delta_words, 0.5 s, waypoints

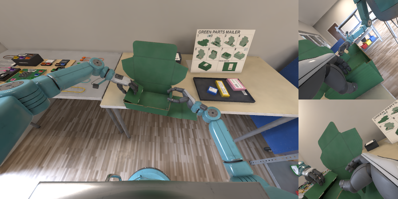R 115 429 364, -97 18 14, 11 -14 98, 37, tips 18 25 124, 21 76 125, 5 80 125. L -111 446 403, 29 96 -2, -95 29 10, 39, tips 15 -20 124, 21 -74 125, 4 -74 125. Base. Head 0 52. Camera 1317, 0 79 62, 100 0 0

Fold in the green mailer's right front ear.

R left 1 down 4 tipnear 1 open 42t495469499i500511501m498511500 L right 0 tipaway 0 close 2t500498500i500501500m500500500 B500500499 E499500
